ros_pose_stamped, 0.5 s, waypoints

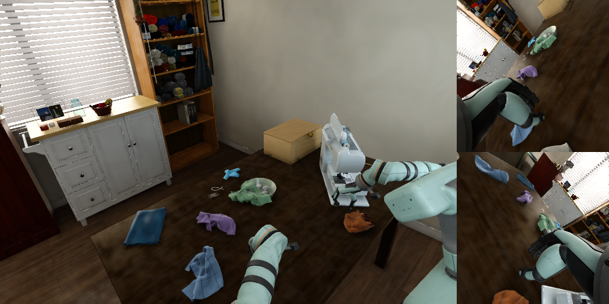R 524 -151 158, -1 1 -100, 91 42 0, 30, tips 13 18 105, 18 60 105, 3 60 105. L 530 270 153, 0 0 -100, -98 18 0, 19, tips 12 -23 104, 18 -55 106, 3 -55 105. Base. Camera 84 600 845, 77 -44 -47, -54 -84 -8
right_pose: {position: {x: 0.5242, y: -0.1510, z: 0.1581}, orientation: {x: -0.537, y: -0.844, z: -0.002, w: 0.004}}
right_gripper: {position: 0.0301}
right_thumb: {thumb_x: 0.0125, thumb_y: 0.0177, thumb_z: 0.1046}
right_index: {index_x: 0.0181, index_y: 0.0605, index_z: 0.1050}
right_middle: {middle_x: 0.0035, middle_y: 0.0604, middle_z: 0.1053}
left_pose: {position: {x: 0.5304, y: 0.2699, z: 0.1527}, orientation: {x: 0.642, y: -0.767, z: 0.001, w: 0.001}}
left_gripper: {position: 0.0189}
left_thumb: {thumb_x: 0.0125, thumb_y: -0.0234, thumb_z: 0.1041}
left_index: {index_x: 0.0181, index_y: -0.0551, index_z: 0.1056}
left_middle: {middle_x: 0.0034, middle_y: -0.0546, middle_z: 0.1053}
base: {forward: 0.0000, left: 0.0000, turn_left: 0.000}

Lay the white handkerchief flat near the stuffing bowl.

right_pose: {position: {x: 0.5298, y: -0.1202, z: 0.1616}, orientation: {x: -0.536, y: -0.844, z: -0.002, w: 0.000}}
right_gripper: {position: 0.0305}
right_thumb: {thumb_x: 0.0124, thumb_y: 0.0173, thumb_z: 0.1044}
right_index: {index_x: 0.0182, index_y: 0.0611, index_z: 0.1053}
right_middle: {middle_x: 0.0035, middle_y: 0.0605, middle_z: 0.1054}
left_pose: {position: {x: 0.5306, y: 0.2701, z: 0.1525}, orientation: {x: 0.642, y: -0.767, z: 0.002, w: 0.001}}
left_thumb: {thumb_x: 0.0125, thumb_y: -0.0235, thumb_z: 0.1041}
left_index: {index_x: 0.0181, index_y: -0.0549, index_z: 0.1055}
left_middle: {middle_x: 0.0034, middle_y: -0.0545, middle_z: 0.1053}
base: {forward: 0.0001, left: -0.0001, turn_left: 0.000}
